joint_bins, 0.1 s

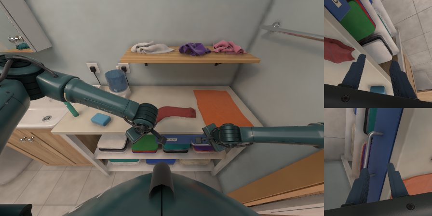R joints 81 59 -115 126 -144 62 -28, 417 -231 901, 46 0 -89, 81 40 42, 30. L joints 99 21 -113 120 -106 87 -34, 382 102 980, 26 27 -92, -72 70 0, 42. Torso joints 471. Base. Head 0 43. Camera 112 0 1404, 73 0 -68, 0 -100 0

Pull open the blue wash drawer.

122 128 130 124 126 125 140 70 128 128 128 128 128 128 128 97 128 128 128 128 128 128
